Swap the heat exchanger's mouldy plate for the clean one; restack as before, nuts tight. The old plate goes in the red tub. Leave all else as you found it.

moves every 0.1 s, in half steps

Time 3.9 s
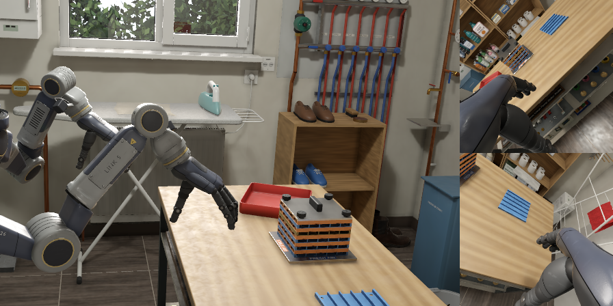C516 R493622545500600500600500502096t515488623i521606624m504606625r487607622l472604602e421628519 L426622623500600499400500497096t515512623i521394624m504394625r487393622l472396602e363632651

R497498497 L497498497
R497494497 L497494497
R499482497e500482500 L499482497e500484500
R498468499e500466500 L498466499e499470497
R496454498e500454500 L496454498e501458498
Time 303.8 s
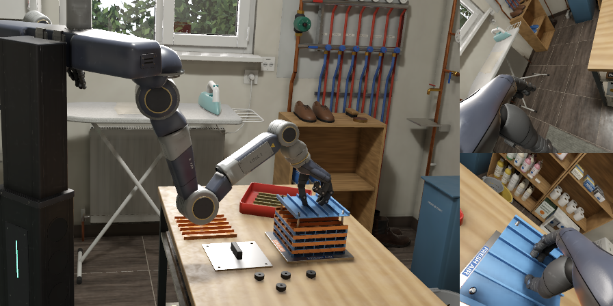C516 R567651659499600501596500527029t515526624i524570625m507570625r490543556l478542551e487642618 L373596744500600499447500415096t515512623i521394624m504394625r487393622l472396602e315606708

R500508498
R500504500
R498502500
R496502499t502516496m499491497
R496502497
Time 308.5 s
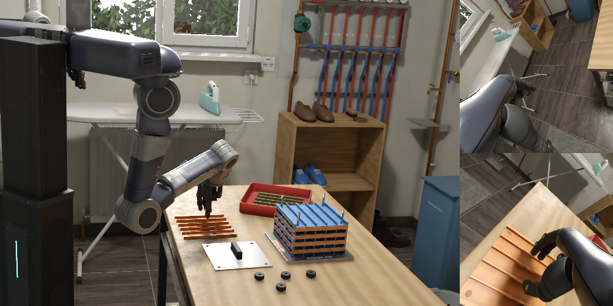C516 R491672683500600500473500596042t515518624i524575625m506575625r490540566l479539560e450647609 L373596744501600499447500415096t515512623i521394624m504394625r487393622l472396602e315606708

hold
hold
R500500498
R500504498
R498512498
R500524498
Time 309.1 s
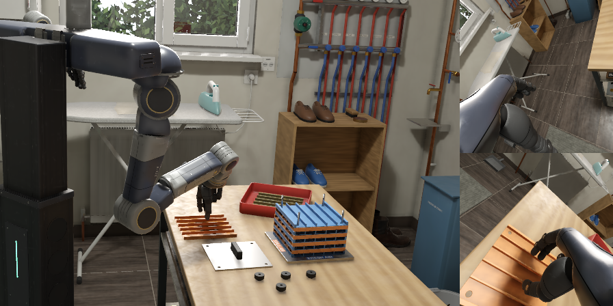C516 R491674683500600500474500596042t515518624i524575625m506575625r490540566l479539560e450647609 L373596744501600499447500415096t515512623i521394624m504394625r487393622l472396602e315606708

R500536498
R501540496
R501534496
R500524498
R500514498
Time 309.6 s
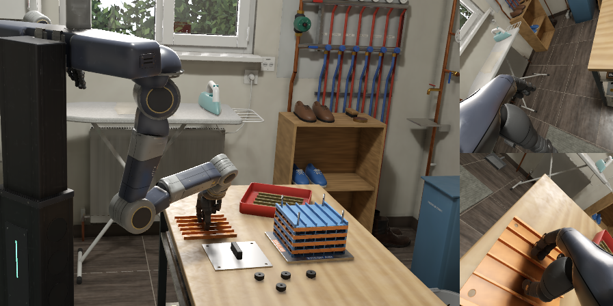C516 R491683683500600500474500596042t515518624i524575625m506575625r490540566l479539560e447646608 L373596744501600499447500415096t515512623i521394624m504394625r487393622l472396602e315606708

R500506498
hold
R500504498t499501500
Rt499504500i500497500m500496500
Rt499505500i500496500
Rm500495500
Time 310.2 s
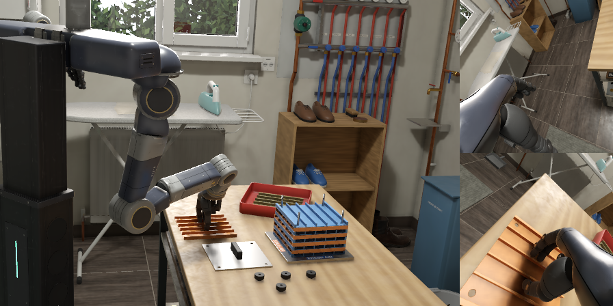C516 R491683683500600500474500596039t515518625i524572625m506572625r490540566l479539560e447646608 L373596744501600499447500415096t515512623i521394624m504394625r487393622l472396602e315606708

Rt500505500i500496500m500495500
Rt500506500i500496500m500495500
Rm500498500
Rt500506500i500496501m500501500
Rt500507500i500501501
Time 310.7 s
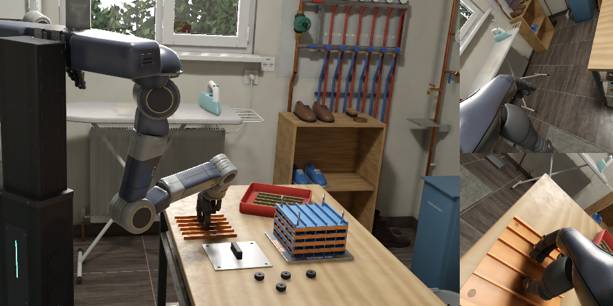C516 R491682683500600500474500596033t515521625i524568626m506570625r490540566l479539560e447646608 L373596744501600499447500415096t515512623i521394624m504394625r487393622l472396602e315606708

Ri500502500
Rt500505499i500497499m500498499
Rt500510497i499492498m500495498r500500498l500500498
Rt501517496i499489498m500492498r500500497
Rt501520495m500492498l501500497
R501500496r500500497l501501497
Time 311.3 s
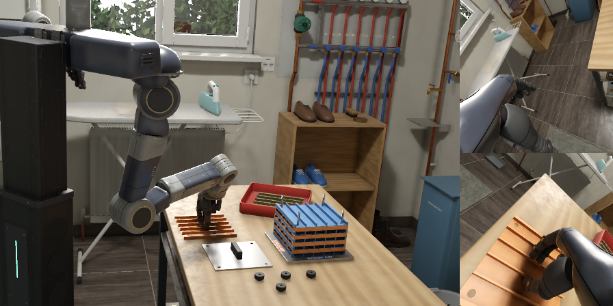C516 R491683684500600500474500596029t515523625i524567625m506568625r490540564l479539558e447646608 L373596744501600499447500415096t515512623i521394624m504394625r487393622l472396602e315606708

R501496496t501519495r500500497
R500482498i499490497l500500498
R500468498r500500497l500500498
R500466498
R500474498r500500497l500501498
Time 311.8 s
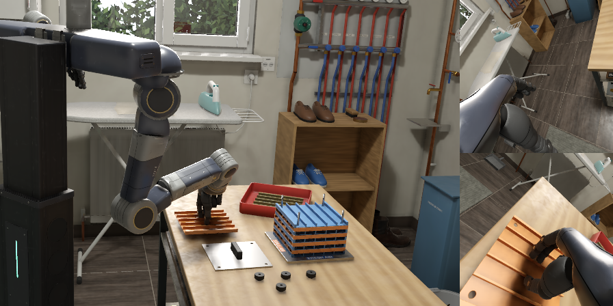C516 R491678683500600500474500596029t515524624i524568625m506568625r491540560l479540554e448647608 L373596744501600499447500415096t515512623i521394624m504394625r487393622l472396602e315606708

R498486498
R500494498
Rt502518496r499501498l500501498
hold
hold
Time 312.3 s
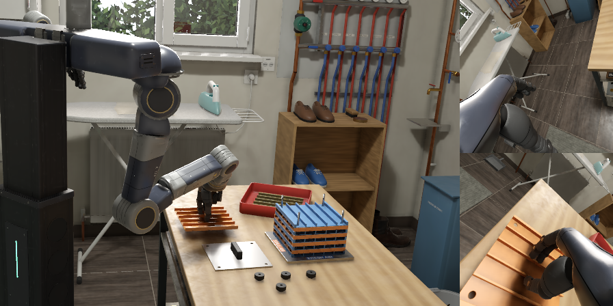C516 R491676683500600500474500596029t515524625i524567625m506568625r490541557l478541551e449647608 L373596744501600499447500415096t515512623i521394624m504394625r487393622l472396602e315606708

Rt503518495r500502499l500501499
hold
R501500496
hold
hold
hold
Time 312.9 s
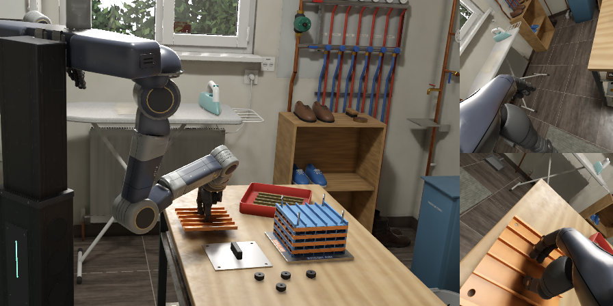C516 R491676683500600500474500596029t516524624i525568625m506568625r490543556l478542551e449647608 L373596744501600499447500415096t515512623i521394624m504394625r487393622l472396602e315606708

R507484495
R518466491
R535438487
R550414483
R562400477
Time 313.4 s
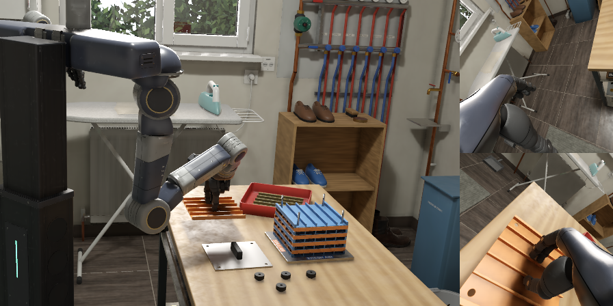C516 R498663681500600500474500596029t516524624i525568625m506568625r490543556l478542551e459647612 L373596744501600499447500415096t515512623i521394624m504394625r487393622l472396602e315606708

R570400475e615490518
R581416471e614480510
R592440465
R605466462500500500500
R618486460500500498500
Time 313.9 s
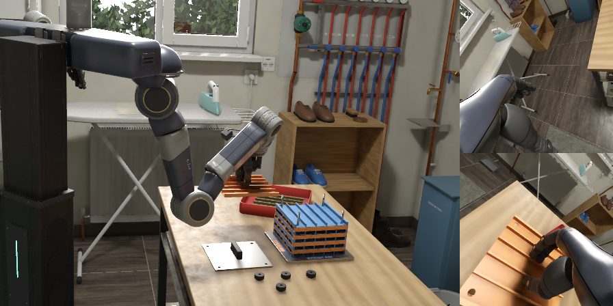C516 R522644674500600500474500596029t516524624i525568625m506568625r490543556l478542551e486642615 L373596744501600499447500415096t515512623i521394624m504394625r487393622l472396602e315606707

R622496459
R623498457
R623498457
R618498458
R601502463501500496500
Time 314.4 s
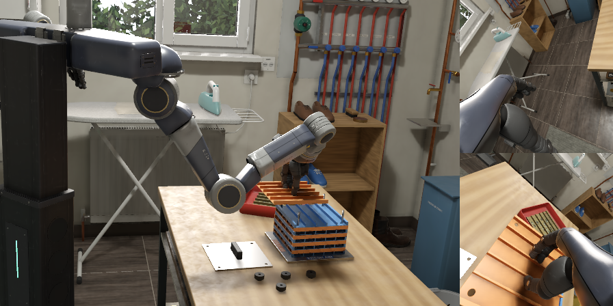C516 R555644663500600500473500596029t516524624i525568625m506568625r490543556l478542551e506631614 L374596744501600499447500415096t515512623i521394624m504394625r487393622l472396602e315606707

R579506473
R548508483
R520506492
hold
R498500500
